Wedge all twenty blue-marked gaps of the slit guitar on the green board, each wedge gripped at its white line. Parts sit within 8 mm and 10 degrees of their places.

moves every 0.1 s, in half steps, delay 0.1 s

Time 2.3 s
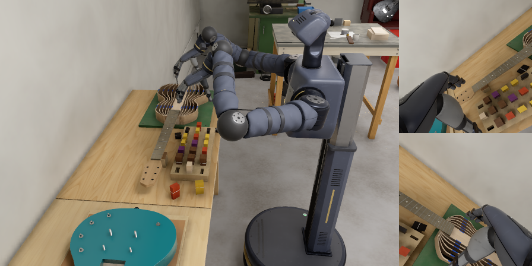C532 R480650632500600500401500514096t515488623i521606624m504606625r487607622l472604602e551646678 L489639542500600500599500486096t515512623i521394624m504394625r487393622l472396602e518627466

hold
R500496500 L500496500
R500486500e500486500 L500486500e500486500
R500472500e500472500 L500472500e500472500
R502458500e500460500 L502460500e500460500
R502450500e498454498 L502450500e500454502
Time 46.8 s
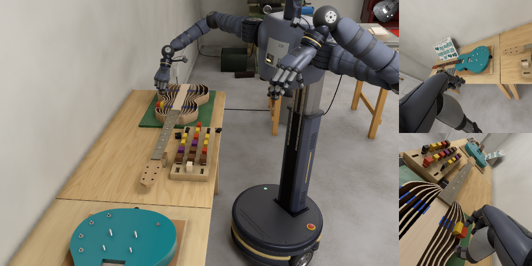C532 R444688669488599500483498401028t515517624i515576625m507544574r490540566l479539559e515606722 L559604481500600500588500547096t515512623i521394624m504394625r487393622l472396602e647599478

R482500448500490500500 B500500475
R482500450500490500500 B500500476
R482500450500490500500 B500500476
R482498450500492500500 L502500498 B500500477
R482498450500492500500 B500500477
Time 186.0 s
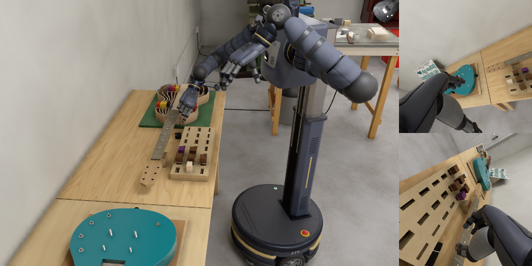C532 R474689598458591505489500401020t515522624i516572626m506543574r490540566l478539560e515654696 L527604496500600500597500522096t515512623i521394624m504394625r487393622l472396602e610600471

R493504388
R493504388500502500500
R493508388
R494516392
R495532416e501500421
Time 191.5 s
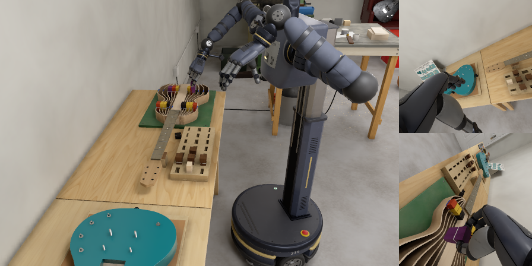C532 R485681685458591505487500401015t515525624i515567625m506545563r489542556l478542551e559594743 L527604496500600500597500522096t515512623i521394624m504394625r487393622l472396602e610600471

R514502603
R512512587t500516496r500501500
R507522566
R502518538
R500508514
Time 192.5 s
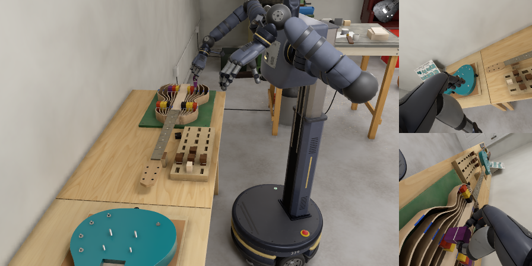C532 R487684708458591505488500401015t514526624i515567625m506545563r490543556l478542551e569593744 L527604496500600500597500522096t515512623i521394624m504394625r487393622l472396602e610600471

R502544500504500502500t502521494i503480494
R502552498t502522493i503479493
R500550500
R500544502
R501536506
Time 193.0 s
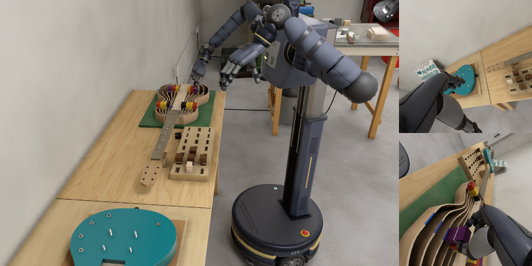C532 R487696708458590506488501401015t514526624i515567625m506545563r490543556l478542551e565597745 L527604496500600500597500522096t515512623i521394624m504394625r487393622l472396602e610600471

R501532508
R501528506
R500518504
hold
hold
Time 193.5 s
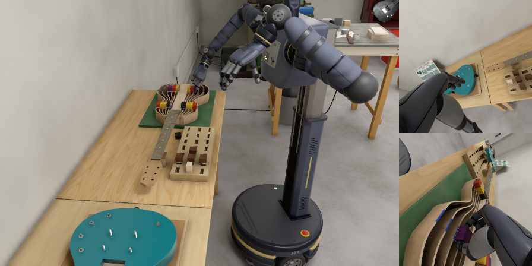C532 R488702710457590506488501401015t514526624i515567625m506545563r490543556l478542551e561601744 L527604496500600500597500522096t515512623i521394624m504394625r487393622l472396602e610600471

hold
R500498502
R500494502
R500494500
R500494500
hold
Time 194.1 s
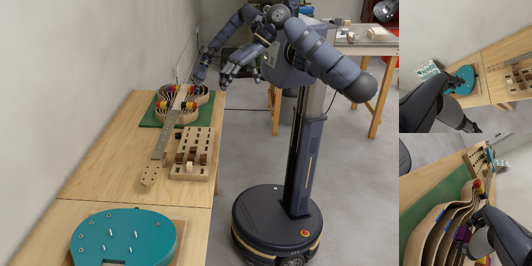C532 R488701710458591506488501401015t515526624i515567625m506545563r490543556l478542551e562600744 L526604496500600500597500522096t515512623i521394624m504394625r487393622l472396602e610600471

hold
R500498500t500511497i502489497
R500494500t499500500i500499500
R500466500t500499500i500502500
R500436496t500497500i500502500
R503424472t500497500i500503500
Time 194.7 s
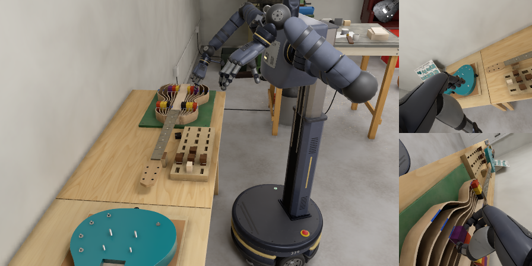C532 R487696710457590506488501401017t515525624i515569625m506545563r490543556l478542551e563599744 L526604496500600500597500522096t515512623i521394624m504394625r487393622l472396602e610600471

R501432441t500493500i500507500m500499504r500498503l500499503
R498460414m500498507r500497504
R497488398m500499508r500498506l501498506
R497502400m500500507l501499504
R498504412m500500505l500500503
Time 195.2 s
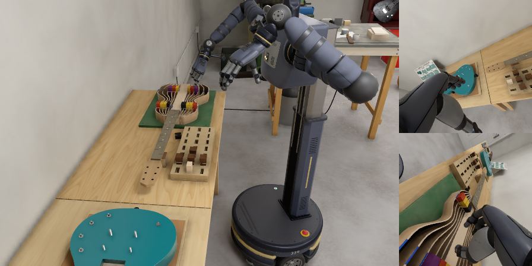C532 R487685690458590507488502401026t515518624i515576625m506543570r490540561l478540555e564593744 L527604496500600500597500522096t515512623i521394624m504394625r487393622l472396602e610600471

R499504418r500500502l500500502
R499502420r500500502
R499502420
R499504416498500500500r500500502l501500501
R497504404
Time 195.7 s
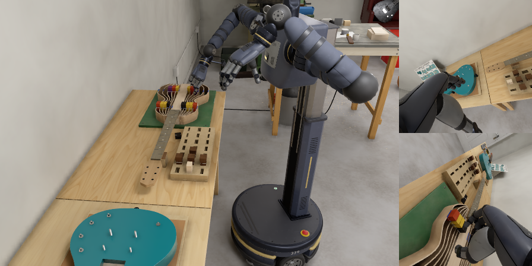C532 R487686670458590506488502401027t515518624i515576625m506543574r490540564l478540558e553601743 L527604496500600500597500522096t515512623i521394624m504394625r487393622l472396602e610600471

R496504392t500501500i500499500r500500502l501499501
R495504388t501507499i501493499r501500500
R497504386t500501500i500498500r500500501
R497502386t501508499i501492499m500500499r500500499l500500499
R497504388t500499501i500500501m500500501r500500501l500500501
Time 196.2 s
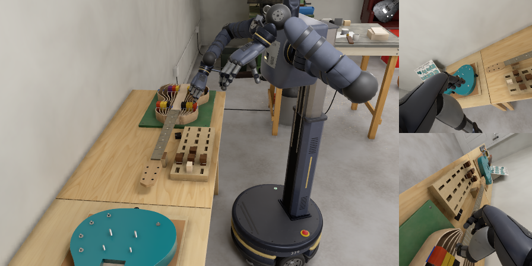C532 R486687639458591506488501401022t515521624i515572625m506543574r490540566l479539559e538625735 L527604496500600500597500522096t515512623i521394624m504394625r487393622l472396602e610600471

R497506388t500505499i500495499m500501500r500500499l500501500
R497504386t499498501i499502501m500500501r500500501l500500501
R499504385
R499504387
R499504387498500500500i500501500
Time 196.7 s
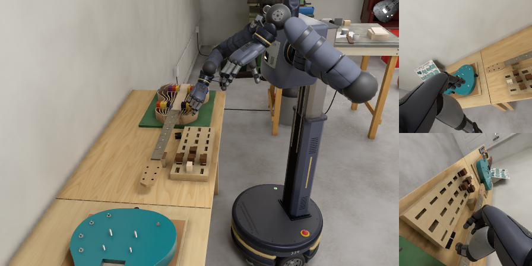C532 R486689609458591506488501401020t515522625i515572626m506543574r490540566l479539560e522649711 L527604496500600500597500522096t515512623i521394624m504394625r487393622l472396602e610600471

R499504387
R497504386
R497504386
R497504388
R499506387
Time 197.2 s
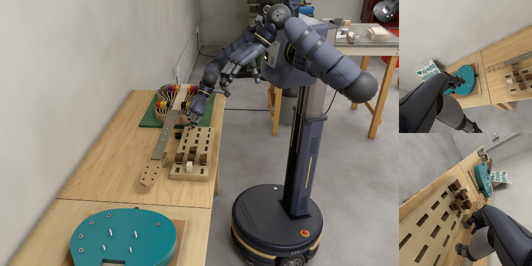C532 R485690578458591505488500401021t515521625i515572626m506543574r490540566l479539560e514659680 L527604496500600500597500522096t515512623i521394624m504394625r487393622l472396602e610600471

R500512389
R499522401
R498540430
R498544462
R499528488
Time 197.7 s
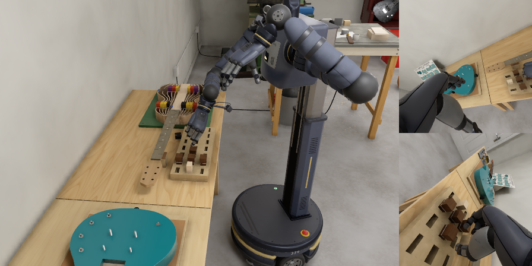C532 R485697553458591506488501401021t515521625i515572626m506543574r490540566l479539560e514661654 L527604496500600500597500522096t515512623i521394624m504394625r487393622l472396602e610600471

hold
hold
hold
R500516500
R500532500500502502500
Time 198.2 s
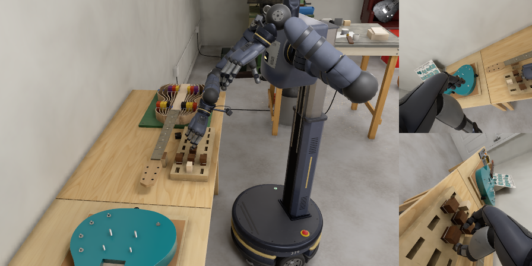C532 R485699553458591505488500401021t515521625i515572626m506543574r490540566l479539560e515662653 L527604496500600500597500522096t515512623i521394624m504394625r487393622l472396602e610600471

R500538502
R500530500
R500518500
hold
hold
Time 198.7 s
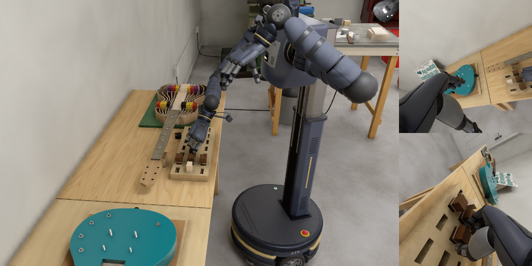C532 R485706553457590506487500401021t515521625i515572626m506543574r490540566l479539560e517665653 L527604496500600500597500522096t515512623i521394624m504394625r487393622l472396602e610600471

Rt500506500i500494500
Rt500507500
Ri500493500
Rt500504499i500495499
Rt501509497i501489497m500500498r500500498l500500498
Rt501516495i502484495m500500497r500500497l501500497
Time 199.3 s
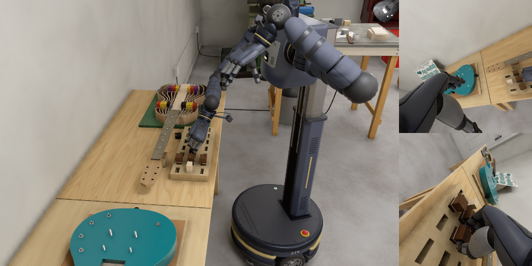C532 R485706553457590506487500401016t515525625i515568626m507543574r490540566l479539560e517665653 L527604496500600500597500522096t515512623i521394624m504394625r487393622l472396602e610600471

Rt502518495i503484495m500500497
Ri503484495m500500497r500500497l501501497
R500494500m500500497r500500497
R500466500m500500497l501500498
R500432502m500500497r500500497l500500498
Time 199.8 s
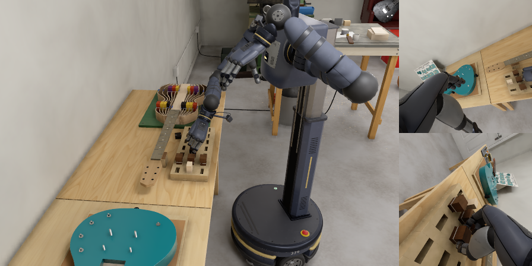C532 R485705553457590506487500401015t515525624i516567625m507543569r490540562l479540556e517665653 L527604496500600500597500522096t515512623i521394624m504394625r487393622l472396602e610600471

R501406510e468468504
R503400524m500500497r500500497l500500498
R502422558
R504454590m500500497r500501498l500501498
R506480610
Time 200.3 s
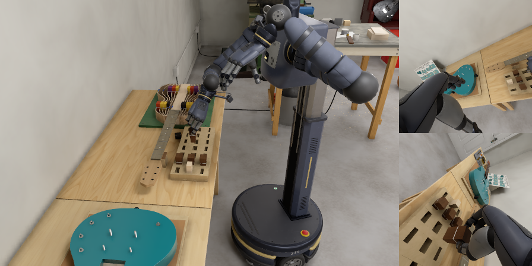C532 R486685558457590505487500401015t515525624i516567625m507543566r490540558l479540553e511659657 L527604496500600500597500522096t515512623i521394624m504394625r487393622l472396602e611600471

R507494616
R507500618m500501499r499501499l500501499
R509500616502500498500
R509500614
R507500616m500501499r500501499
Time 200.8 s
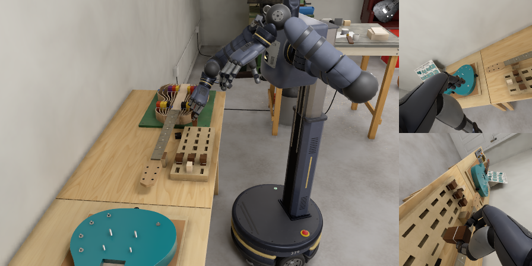C532 R487682591457590505488500401015t515525624i516567625m507544563r490541557l478541551e514657687 L527604496500600500597500522096t515512623i521394624m504394625r487393622l472396602e611600471

R507500618
R507500616
R509500614
R509500614
R507500614
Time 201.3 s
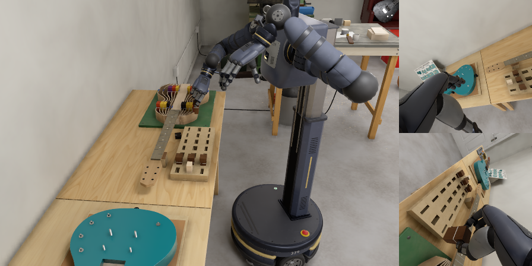C532 R489682622458590505488500401015t515525624i516567625m507545562r490542556l478541551e527645718 L527604496500600500597500522096t515512623i521394624m504394625r487393622l472396602e611600471

R507500614
R507498614
R507498614
R507500614
R508500610500500498500
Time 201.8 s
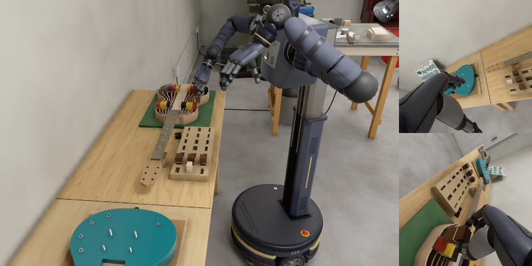C532 R491681653458590506488500401015t515525624i516567625m507545562r490542556l478541551e545615740 L527604496500600500597500522096t515512623i521394624m504394625r487393622l472396602e611600471

R506500588
R503500566
R504500552
R502498550e516454496
R502498554e526472499
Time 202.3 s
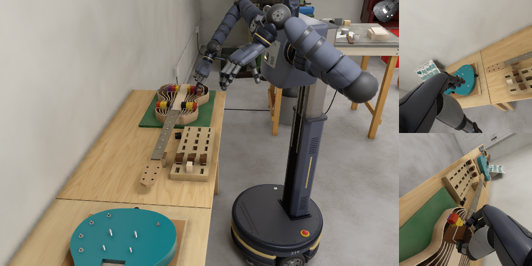C532 R492681673458591505488500401015t515525624i516567625m507545562r490542556l478541551e555591742 L527604496500600500597500522096t515512623i521394624m504394625r487393622l472396602e611600471

R503500560e545492507
R505500562
R505498566
R505500582
R507502598
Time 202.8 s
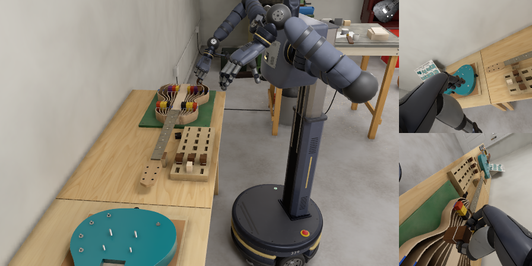C532 R493681690458591505487500401015t515525624i516567625m507545562r490542556l478541551e566588743 L527604496500600500597500522096t515512623i521394624m504394625r487393622l472396602e610600471

R508512592
R506522572
R502518540
R500508514
hold
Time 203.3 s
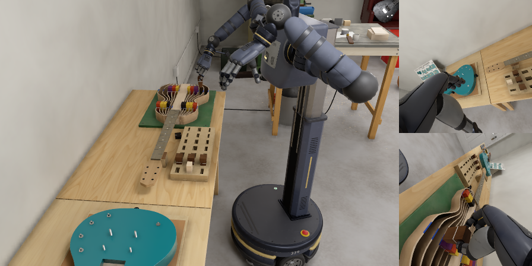C532 R494684708458591505488500401015t515525624i516567625m507545562r490542556l478541551e575592744 L527604496500600500597500522096t515512623i521394624m504394625r487393622l472396602e610600471

hold
hold
hold
R500522500500500502500t503520495i502482495r500501500
R500544500500500504500t503523493i503480493
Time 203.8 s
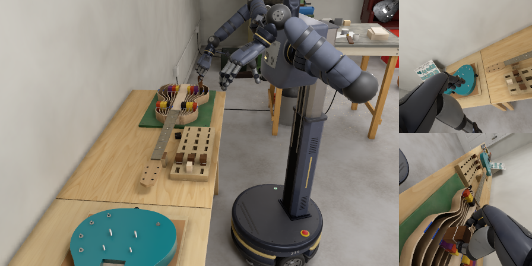C532 R494685708458591505488500401015t515525624i516567625m507545562r490542556l478541551e575592744 L527604496500600500597500522096t515512623i521394624m504394625r487393622l472396602e610600471

R498552500i503479493
R500548500
R500542502e490532503
R500536504e496532502
R501532506
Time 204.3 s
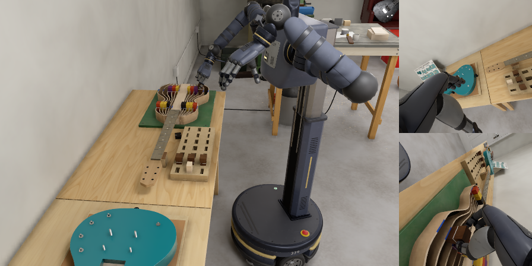C532 R494697708457590505488500401015t516526624i515567625m507545562r490543556l478541551e571599745 L527604496500600500597500522096t515512623i521394624m504394625r487393622l472396602e610600471

R503530508
R500518504
R500506500
hold
R500506502500500500500
hold
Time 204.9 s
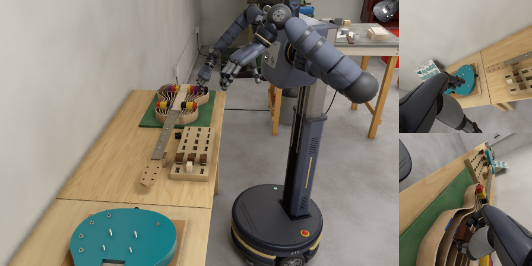C532 R494702709456590505488500401015t515526624i515567625m507545562r490543556l478541551e569602745 L527604496500600500597500522096t515512623i521394624m504394625r487393622l472396602e610600471

hold
R500498502
R500494502
R500494502
hold
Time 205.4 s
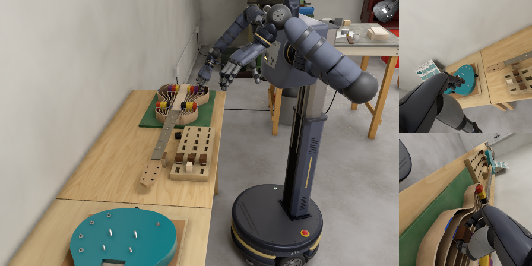C532 R494702709456590505488500401015t515526624i515567625m507545562r490543556l478541551e570602745 L527604496500600500597500522096t515512623i521394624m504394625r487393622l472396602e610600471

hold
R500498500t501517495i502483495
R500496500t500506499i500494499
R500468500t500499500i500501500
R500438496t500498500i500502500
R500422478t500497500i501503500
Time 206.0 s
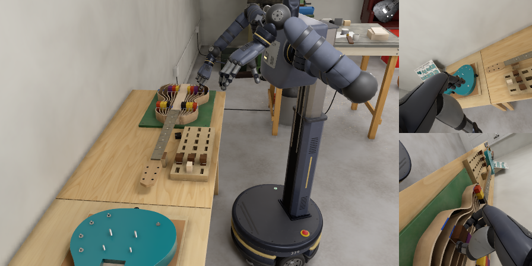C532 R494697709456590505488500401016t516525624i515569626m507545562r490543556l478541551e571601745 L526604496500600500597500522096t515512623i521394624m504394625r487393622l472396602e610600471

R501428452t500492500i500508500m500499503r500499502l500499501
R497456422m500498507r500497504l500499503
R493486404m500498508r500498506l501497504
R492500406m500499507r500499504l501499505
R493502418m500500505r500500502
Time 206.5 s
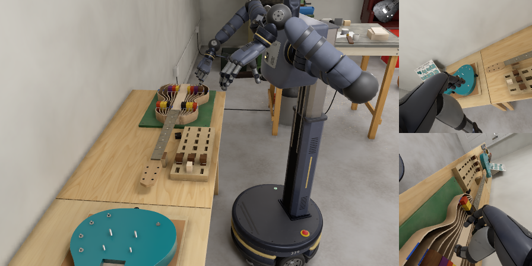C532 R494685694456590506488501401026t516518624i515576626m507543568r490540560l478540554e571594744 L527604496500600500597500522096t515512623i521394624m504394625r487393622l472396602e610600471

R498502424r500500502l500500503
R498502430m500501502r500500502
R499502434r500500502l500500502
R497502438r500500502
R496502430500500498500r500500502
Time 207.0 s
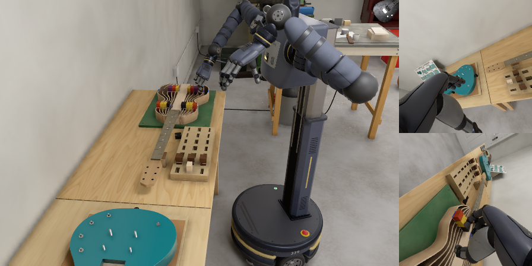C532 R493686672456590505488500401027t516517624i515576626m507544574r490540564l478539559e558596743 L527604496500600500597500522096t515512623i521394624m504394625r487393622l472396602e610600471

R496504412
R495504398500500500500t500501500i500498500
R496502392t500507499i500493499m500500499
R498502392t500503500i500497500m499500500
R500504391t500505499i500495499
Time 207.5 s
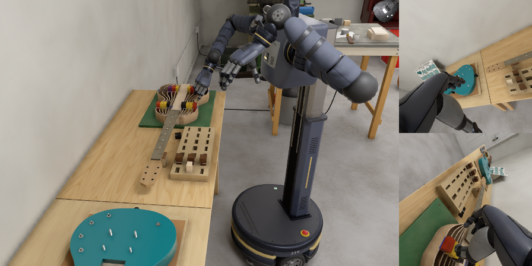C532 R492687650457590505488500401025t516519624i515574625m507544574r490540566l478539559e544614739 L527604496500600500597500522096t515512623i521394624m504394625r487393622l472396602e610600471

R500504391t500512498i501488498m500500498r500500498l501500498e425584440
R502504391t500502500i500497500m500500501r500500501l501500500
R502504393t500507499i501493499m500500499r500500498l500500499
R504504393t499493501i499507501m500500502r500500501l500500502
R506502391l500500501
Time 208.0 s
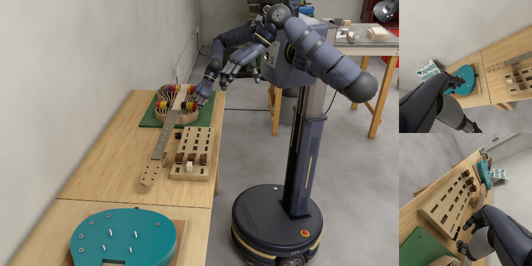C532 R492688618457590505488500401011t516528623i516565624m506543573r490540565l479539558e525637721 L527604496500600500597500522096t515512623i521394624m504394625r487393622l472396602e610600471

R506504391
R504504393
R504504393498500500500e464538391
R506504393e470530391
R506502393e476524390
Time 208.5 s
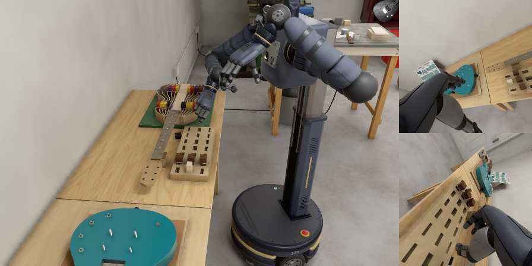C532 R494689589457590505488500401021t515522624i515571625m506544574r490540566l479539559e512652693 L527604496500600500597500522096t515512623i521394624m504394625r487393622l472396602e610600471

R506502393
R504502393
R504504393
R504504393
R504508393
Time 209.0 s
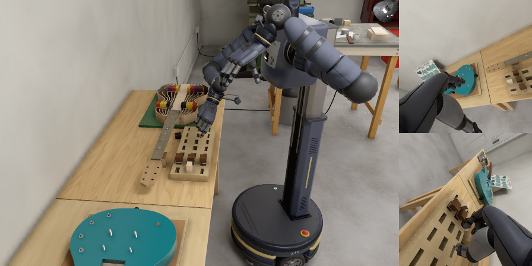C532 R495690560458590505488500401021t515521624i515571625m506544574r490540566l479539559e509657663 L527604496500600500597500522096t515512623i521394624m504394625r487393622l472396602e610600471

R504514393
R504526411e509486418
R503540441498500500500e496476448
R501540472e493480475
R499522492e495490492
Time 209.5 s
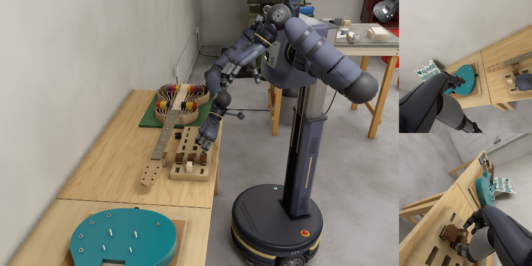C532 R496696538458590506488500401021t515521624i515571625m506544574r490540566l479539559e511654640 L527604496500600500597500522096t515512623i521394624m504394625r487393622l472396602e610600471

hold
hold
hold
R498516500
R496532500502502498500
